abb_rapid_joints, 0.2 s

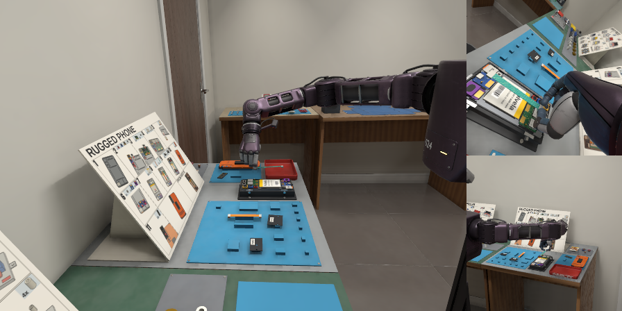R joints 85 49 -96 68 128 -71 -81, 526 -227 75, -2 0 -100, -1 100 0, 1, tips 14 27 91, 16 45 92, 5 37 56, -8 35 50, -18 34 45. Torso joints 619. Base. Camera 432 606 411, 18 -93 -32, -98 -18 -4
MoveAbsJ [84.8,49.4,-96.5,68.2,128.2,-71.3,-81.4], vmax, fine, tool0;
g_MoveTo 1.0;
Set_thumb [14.5,27.4,91.1];
Set_index [16.0,45.4,92.0];
Set_middle [5.3,36.5,56.2];
Set_ring [-8.2,34.6,49.8];
Set_little [-18.2,33.8,45.1];
Set_torso [618.5];
Set_base [0.0,0.0,0.0];

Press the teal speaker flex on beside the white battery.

MoveAbsJ [85.8,49.8,-99.4,67.4,130.0,-71.2,-83.3], vmax, fine, tool0;
g_MoveTo 0.0;
Set_thumb [14.5,32.4,88.1];
Set_index [16.3,42.2,90.0];
Set_middle [5.3,37.5,55.2];
Set_ring [-8.2,35.6,48.8];
Set_little [-18.0,33.9,45.0];
Set_torso [614.2];
Set_base [-0.2,-0.1,0.0];
